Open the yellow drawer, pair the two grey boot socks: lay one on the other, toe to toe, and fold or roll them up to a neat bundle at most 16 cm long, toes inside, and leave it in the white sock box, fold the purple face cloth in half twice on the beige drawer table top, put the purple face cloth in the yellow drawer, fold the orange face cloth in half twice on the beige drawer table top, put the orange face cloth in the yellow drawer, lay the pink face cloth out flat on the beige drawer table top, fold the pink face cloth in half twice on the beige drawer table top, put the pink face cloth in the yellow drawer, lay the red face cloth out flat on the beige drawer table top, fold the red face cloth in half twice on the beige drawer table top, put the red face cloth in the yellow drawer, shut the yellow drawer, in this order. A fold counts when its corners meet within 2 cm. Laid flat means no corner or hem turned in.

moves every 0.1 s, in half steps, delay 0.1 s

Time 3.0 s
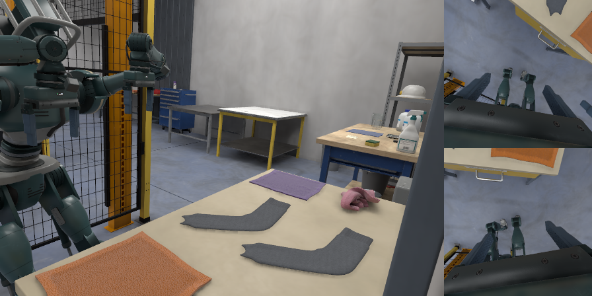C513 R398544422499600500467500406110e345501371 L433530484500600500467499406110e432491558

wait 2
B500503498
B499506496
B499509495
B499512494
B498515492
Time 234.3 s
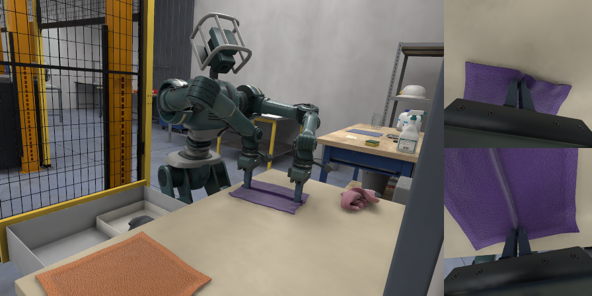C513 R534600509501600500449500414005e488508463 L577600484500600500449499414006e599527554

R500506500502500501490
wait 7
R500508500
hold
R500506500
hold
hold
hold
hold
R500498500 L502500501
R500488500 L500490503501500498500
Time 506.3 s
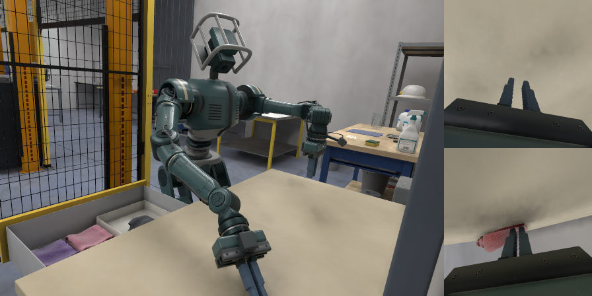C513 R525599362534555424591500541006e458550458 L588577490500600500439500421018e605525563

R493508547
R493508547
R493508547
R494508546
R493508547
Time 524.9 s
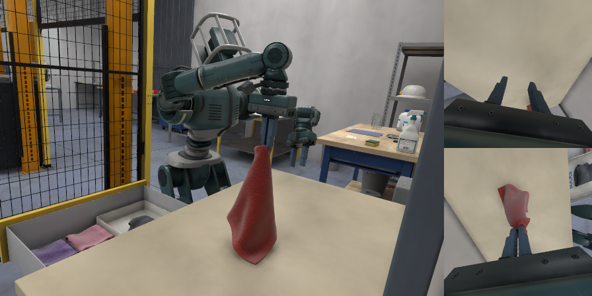C513 R533536424500600500426500567005e469504457 L578572503485587453547465419044e616534598

R521466545500494500500e508464512 L491498508491482516500
R521464545500494500500e508464515 L491498508491482516500
R523464547500492500500e512466516 L492500506491482516500
R524464545500492500500e514468518 L492500506491482516500
R524466545500492500500e514466520 L491498508491482516500
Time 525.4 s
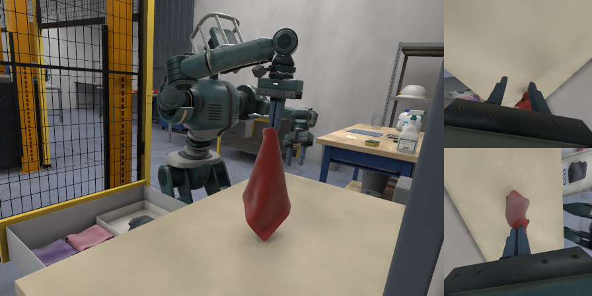C513 R538526436499600500422499562003e471494460 L576571505481580444565468431044e616537605

R524468545500492500500e517470520 L489498506491482516500
R526472547500492500500 L490500505491482519500
R530482548501492498500 L489500506489482522500
R534490549501492498500 L488500505487482523500
R537494549500492500500 L486500504487482523500
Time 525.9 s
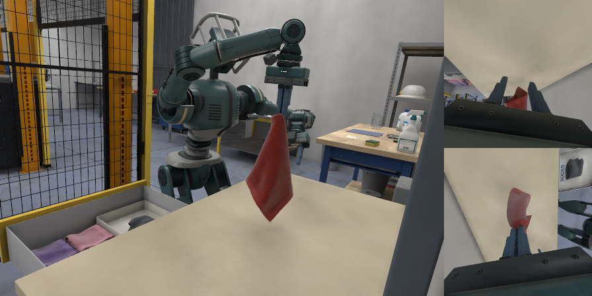C513 R546519449499600500417500556003e476487465 L573571506478571433581475447044e615540612

R540494549500492500500 L486500504489484525500
R538498547500494500500 L488502505489484525500
R537504543500494500500 L486500504489484525500
R537522527 L483502498486484525500
R536540510 L480504496486486525500
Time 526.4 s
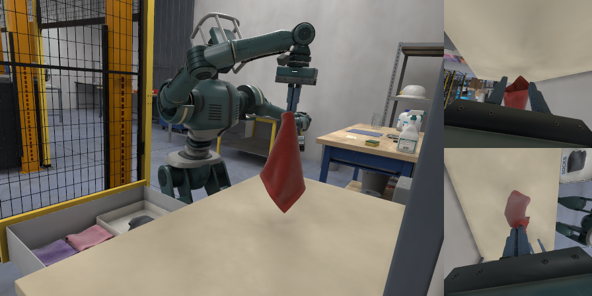C513 R557518462499600500414499551003e487487470 L569571508475556421593492464044e612545621

R530552500 L484504494490492518500
R521556497 L489502491494496510500
R511546496 L494500492496498505500e500504494
R507534498 L497502495
R504516498 L498500499498500499500
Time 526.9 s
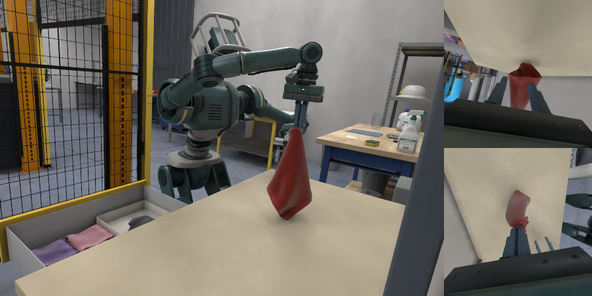C513 R563530463499600500414499551003e490492469 L566572506473547416595501470044e611548621

R501506498
L500500500
hold
hold
hold
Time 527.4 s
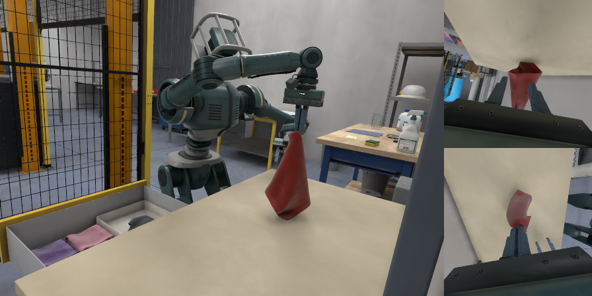C513 R563533462499600500414500551003e490493469 L566572506473547416595500470044e611548621

hold
hold
hold
hold
hold
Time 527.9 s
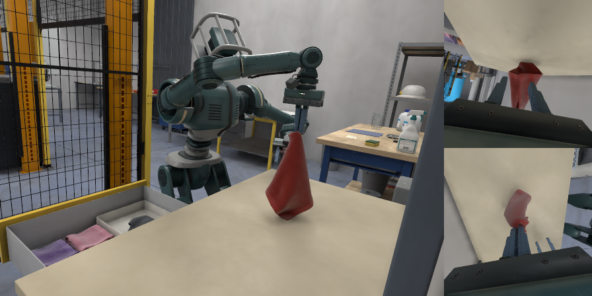C513 R563533462499600500414500551003e490493469 L566572506473547416595500470044e611548621

hold
hold
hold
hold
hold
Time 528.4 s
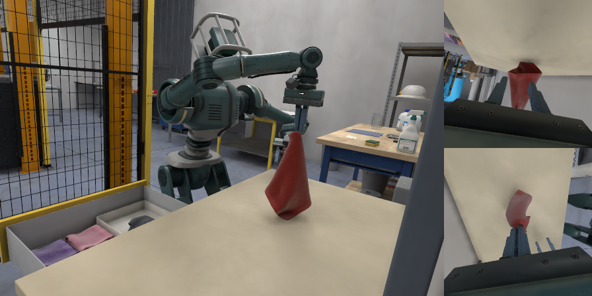C513 R563533462499600500414500551003e490493469 L566572506473547416595500470044e611548621

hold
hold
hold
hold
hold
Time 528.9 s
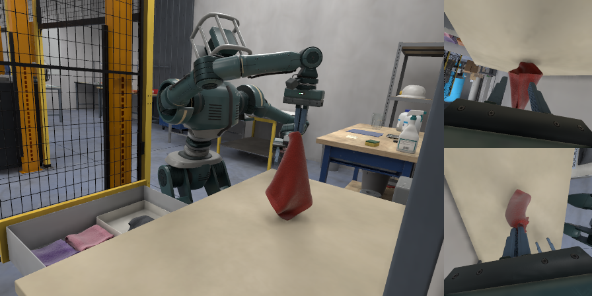C513 R563533462499600500414500551003e490493469 L566572506473547416595500470044e611548621

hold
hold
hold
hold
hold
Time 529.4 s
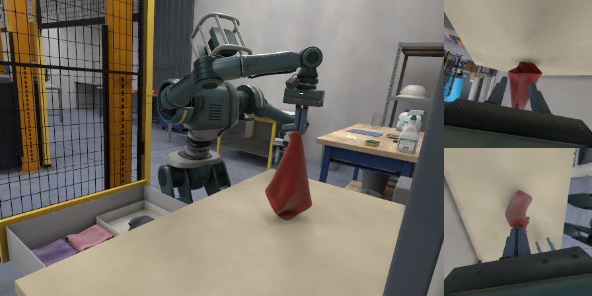C513 R563533462499600500414500551003e490493469 L566572506473547416595500470044e611548621

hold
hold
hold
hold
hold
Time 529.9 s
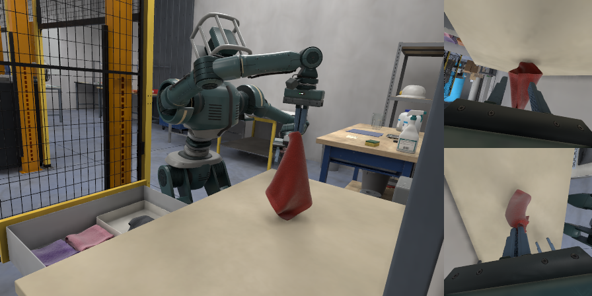C513 R563533462499600500414500551003e490493469 L566572506473547416595500470044e611548621

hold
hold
R500500500500504500500 L501500496500498500500
R500500500500508500500 L504498493499496502500
R500500500500514500500 L505498488499494502500
R500500500500518500500 L505498486500492500500
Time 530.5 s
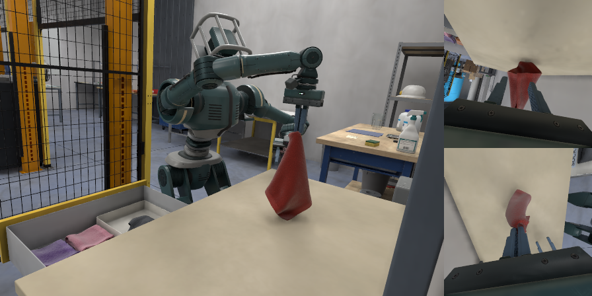C513 R563533462499600500416500555003e490493469 L566572505475546415596500472044e611549620

R500500500500520500500 L505498483500492500500
R500500500500520500500 L506498484497492500500
R500500500500522500500 L506498484498492499500
R500500500500522500500 L506498484500490500500
R500500500500522500500 L507498483500490500500
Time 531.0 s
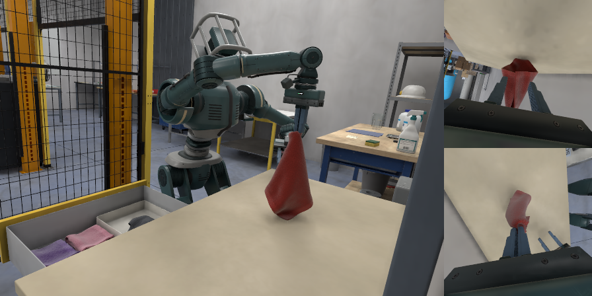C513 R563533462499600500427500568003e490493469 L568571501481546413598500478044e610553616

R500500500500522500500 L506498484499492502500
R500500500500520500500 L506498484497492500500
R500500500500520500500e497492503 L506498484498492499500
R500498500500522500500 L506498484500492500500
R500498500500522500500 L506498484500490500500
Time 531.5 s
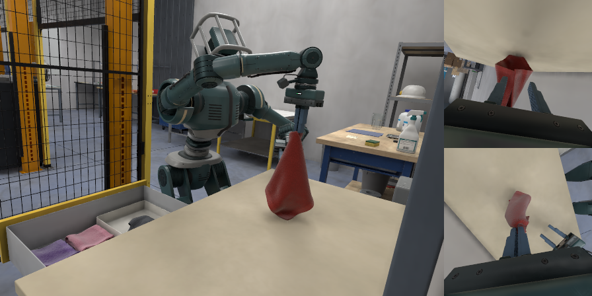C513 R563533462499600500441500581003e490492469 L569571496487545412599500486044e609557612

R500500500501522498500 L506498484498490499500
R500500500501522498500 L506498484497492500500
R500500500500520500500 L506498484499492502500
R500500500500520500500 L506500484500492500500
R500500500500522500500 L506498484498492499500
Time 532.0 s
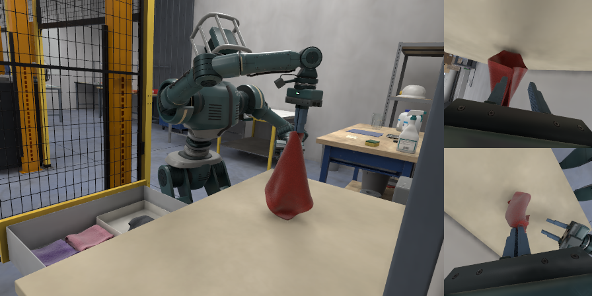C513 R563533462500600501459500591003e489491470 L571570492495544411600500494044e607561607

R500500500500522500500 L506498484500492500500
R500500500500516500500 L506498487500492500500
R500500500500512500500 L505498491
L501500496
hold
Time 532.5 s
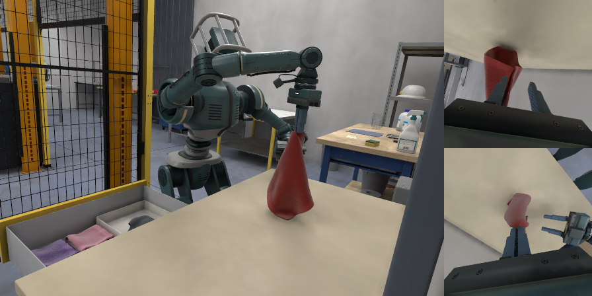C513 R563533462500600500475500597003e489491470 L573570488501544410600500501044e606563603

hold
hold
hold
hold
hold
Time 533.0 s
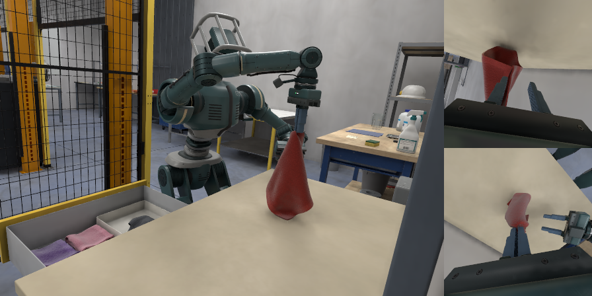C513 R563533462500600500475500597003e489491470 L573570488500544410600500500044e606563603

hold
hold
hold
hold
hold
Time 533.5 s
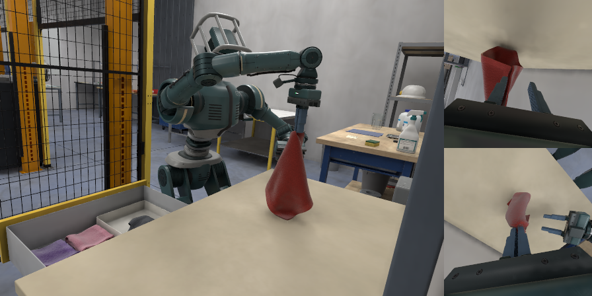C513 R563533462500600500475500597003e489491470 L573570488500544410600500500044e606563603

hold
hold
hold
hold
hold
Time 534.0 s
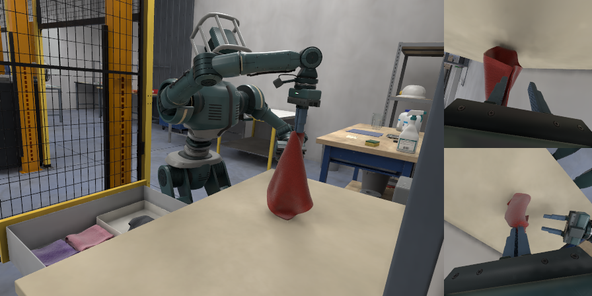C513 R563533462500600500475500597003e489491470 L573570488500544410600500500044e606563603

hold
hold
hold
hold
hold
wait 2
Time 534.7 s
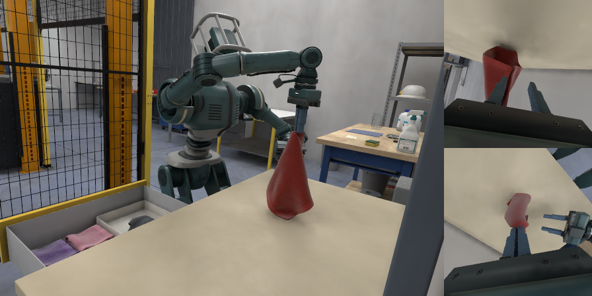C513 R563533462500600500475500597003e489491470 L573570488500544410600500500044e606563603

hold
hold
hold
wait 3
L500502494499498502489e500500494
L496506489497498500500e496506489
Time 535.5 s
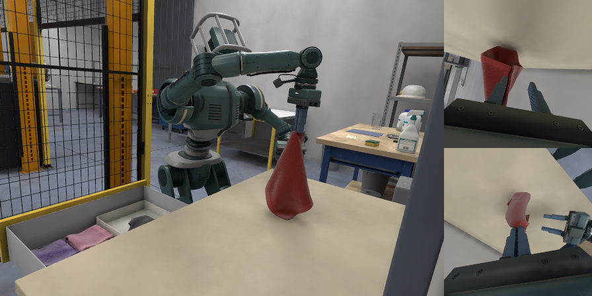C513 R563533462500600500475500597003e489491470 L573570488501544410600500501044e606563603

L495512482497498500500e490514484
L494514476497496500500e487518481
L494514473497496500500
L494516473496498499500
L497516473497498500500
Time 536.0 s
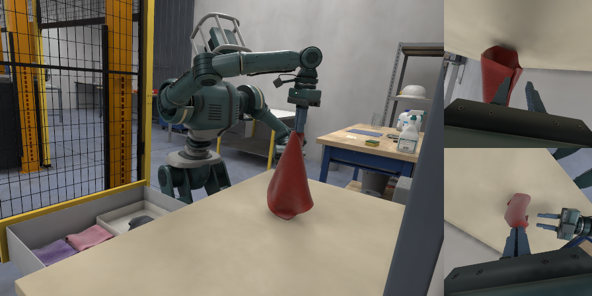C513 R563533462500600500475500597003e489491470 L571573482503542409600500504033e604566598

L498514475497498500500
L500512473
L500514473e482518478
L501512472e480520477
L501512472e483516480
